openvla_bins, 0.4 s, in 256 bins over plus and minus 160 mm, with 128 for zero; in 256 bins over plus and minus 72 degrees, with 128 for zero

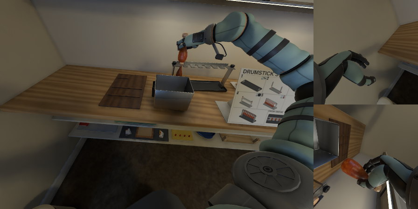R 126 -267 491, -17 -21 96, -99 2 -17, 22, tips 13 21 104, 20 58 105, 5 53 105. L -431 3 193, -20 54 82, 91 42 -5, 36, tips 13 -15 104, 20 -64 105, 5 -64 105. Base. Head -27 36. Camera 1348, 7 -72 -69

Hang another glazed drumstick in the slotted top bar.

153 131 169 128 128 128 25 128 128 128 128 128 128 128 128 128 128 128 128 128 128 128 114 128 128 128 128 128 128 128 128 128 128 128 128 128 128
